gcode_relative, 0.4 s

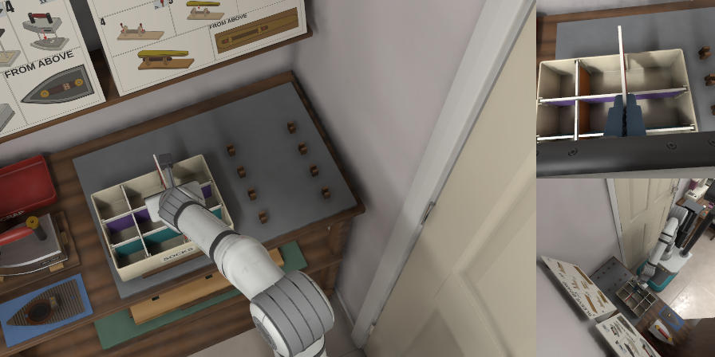R 565 81 158, 59 -1 -80, -2 -100 0, 2. Base. Camera -128 170 1505, 42 -19 -89, -41 -91 0

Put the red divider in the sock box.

G91 G1 X1.5 Y-0.6 Z-7.7 A0.2 B0.4 C0.0 S0.0
